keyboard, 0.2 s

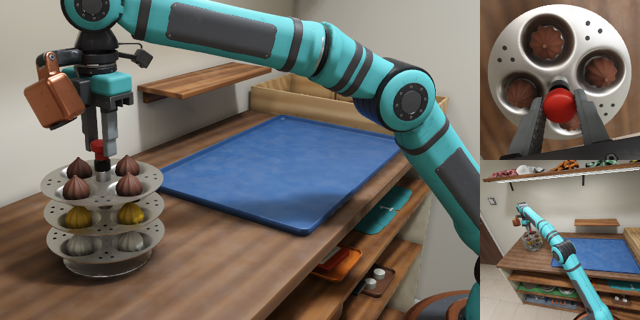R -215 289 811, 0 100 0, 82 0 -57, 32. Camera 492, 1 35 94, 100 -3 0

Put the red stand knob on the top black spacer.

> e23 x9
